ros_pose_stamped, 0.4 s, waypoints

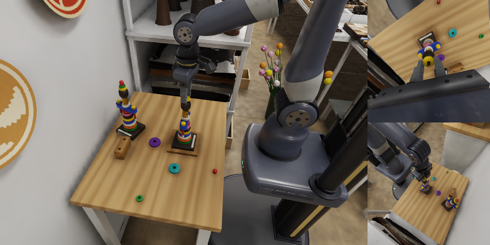R 407 -14 240, 0 0 -100, 17 99 0, 28. Base. Camera 310 577 677, 12 -72 -68, -98 -19 2
pose: {position: {x: 0.4072, y: -0.0137, z: 0.2403}, orientation: {x: -0.085, y: -0.996, z: -0.001, w: 0.002}}
gripper: {position: 0.0277}
base: {forward: 0.0000, left: 0.0000, turn_left: 0.000}

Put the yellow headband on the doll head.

pose: {position: {x: 0.4066, y: -0.0130, z: 0.2339}, orientation: {x: -0.085, y: -0.996, z: -0.001, w: 0.003}}
gripper: {position: 0.0407}
base: {forward: -0.0002, left: 0.0000, turn_left: 0.000}
